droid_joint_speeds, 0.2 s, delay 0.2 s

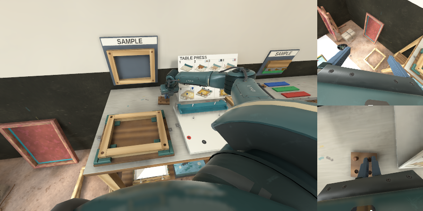R joints 75 62 -91 74 -109 57 43, 567 -482 29, 35 -15 -92, -41 -91 0, 10. L joints -43 67 86 142 -99 90 28, 330 418 320, 75 11 -66, 7 -99 -9, 110. Torso joints 418. Base. Head -37 41. Camera 96 -51 503, 60 -45 -66, -60 -80 0

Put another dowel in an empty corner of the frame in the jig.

[0.21, 0.02, 0.11, 0.33, -0.02, 0.34, 0.05, 1.00, 0.00, 0.00, 0.00, 0.00, 0.00, 0.00, 0.00, 0.00, 0.000, 0.000, 0.000, 0.00, 0.00, 0.00]
